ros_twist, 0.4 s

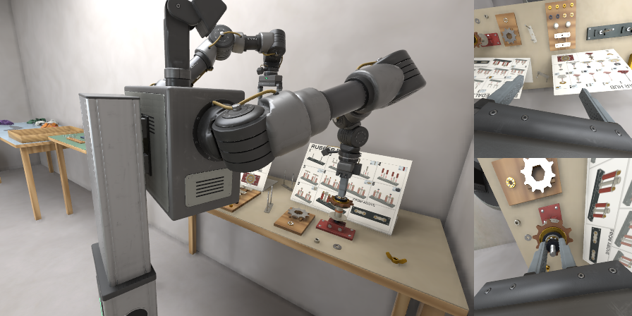R 588 -197 160, 0 0 -100, 94 33 0, 24. L 591 226 453, 0 0 -100, 0 100 0, 110. Base. Camera -195 -588 488, 58 77 -27, 80 -59 5

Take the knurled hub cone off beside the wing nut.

right_twist: {linear: {x: 0.002, y: -0.001, z: 0.010}, angular: {x: 0.00, y: -0.01, z: 0.97}}
right_gripper: {position: 0.013}
left_twist: {linear: {x: 0.000, y: 0.000, z: 0.000}, angular: {x: 0.00, y: 0.00, z: 0.00}}
left_gripper: {position: 0.110}
cmd_vel: {linear: {x: 0.000, y: 0.000}, angular: {z: 0.000}}
